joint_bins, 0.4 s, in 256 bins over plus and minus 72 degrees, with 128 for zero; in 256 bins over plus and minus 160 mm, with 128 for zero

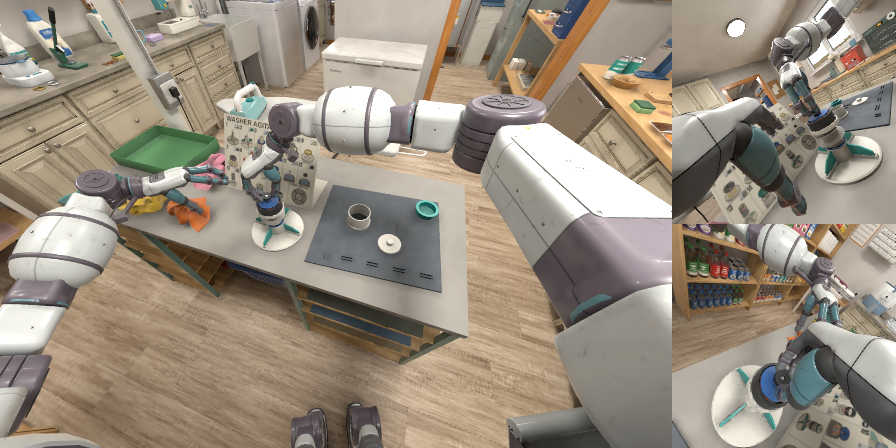R joints 97 19 -95 83 104 -51 -36, 687 158 189, 0 -1 -100, -4 100 -1, 19, tips 19 37 153, 35 78 154, 8 76 154. L joints 40 46 -14 79 117 -69 -75, 717 345 174, 22 -55 -80, -31 74 -60, 119, tips 21 14 152, 30 -130 154, 6 -130 154. Torso joints 532. Base. Head -6 52. Camera 149 -9 700, 61 -7 -79, -11 -99 0

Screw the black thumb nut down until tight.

134 131 118 143 85 140 206 10 129 129 128 128 128 128 128 128 128 128 128 128 128 128 128 128 255 128 128 128 128 128 128 128 128 128 128 128 128 128 128 128
